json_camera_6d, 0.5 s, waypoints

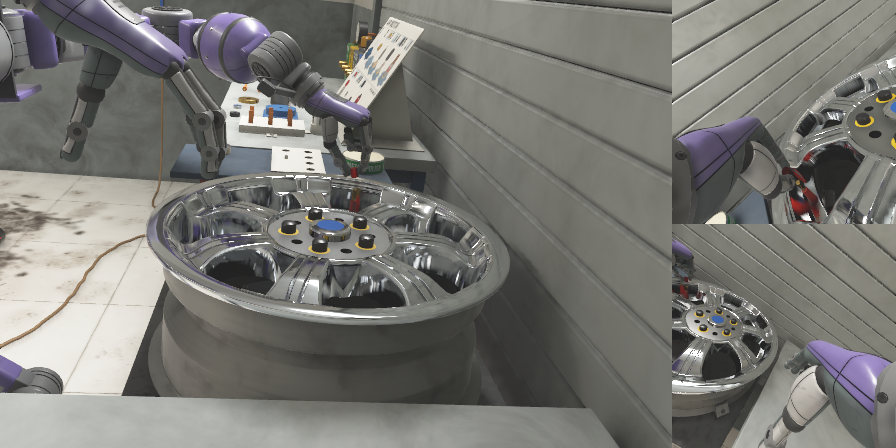R -168 -61 523, -10 92 37, 99 6 12, 96, tips 15 -12 123, 21 106 124, 4 106 125, -13 107 122. L 31 -95 1014, 17 93 31, -96 9 25, 2, tips 15 -34 124, 16 -58 125, 6 -44 67, -10 -42 59. Base. Camera 1197, 10 -92 -37
{"right": {"position": [-0.168, -0.061, 0.523], "rotation": [-0.090, -0.380, 0.921, 0.991, 0.060, 0.121], "gripper": 0.096, "thumb": [0.015, -0.012, 0.123], "index": [0.021, 0.106, 0.124], "middle": [0.004, 0.106, 0.125], "ring": [-0.013, 0.107, 0.122]}, "left": {"position": [0.031, -0.095, 1.014], "rotation": [-0.203, 0.346, -0.916, -0.964, 0.094, 0.249], "gripper": 0.002, "thumb": [0.015, -0.034, 0.124], "index": [0.016, -0.058, 0.125], "middle": [0.006, -0.044, 0.067], "ring": [-0.010, -0.042, 0.059]}, "base": [0.000, 0.000, 0.000]}

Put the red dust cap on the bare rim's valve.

{"right": {"position": [-0.168, -0.061, 0.522], "rotation": [-0.090, -0.380, 0.921, 0.991, 0.061, 0.121], "gripper": 0.096, "thumb": [0.015, -0.012, 0.123], "index": [0.021, 0.106, 0.124], "middle": [0.004, 0.106, 0.125], "ring": [-0.013, 0.107, 0.122]}, "left": {"position": [0.028, -0.074, 1.023], "rotation": [-0.203, 0.346, -0.916, -0.964, 0.093, 0.248], "gripper": 0.000, "thumb": [0.016, -0.039, 0.122], "index": [0.017, -0.054, 0.124], "middle": [0.006, -0.044, 0.067], "ring": [-0.010, -0.042, 0.060]}, "base": [0.000, 0.000, 0.000]}
